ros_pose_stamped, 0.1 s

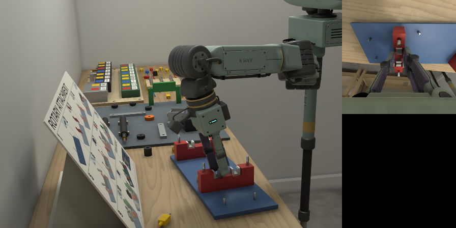R 692 427 69, -25 1 -97, -3 -100 0, 21. Base. Camera 1058 1336 483, -26 -92 -29, -96 29 -5
pose: {position: {x: 0.6920, y: 0.4272, z: 0.0694}, orientation: {x: -0.992, y: 0.013, z: 0.128, w: 0.003}}
gripper: {position: 0.0215}
base: {forward: 0.0000, left: 0.0000, turn_left: 0.000}

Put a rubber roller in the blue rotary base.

pose: {position: {x: 0.6921, y: 0.4267, z: 0.0764}, orientation: {x: -0.992, y: 0.013, z: 0.128, w: 0.002}}
gripper: {position: 0.0285}
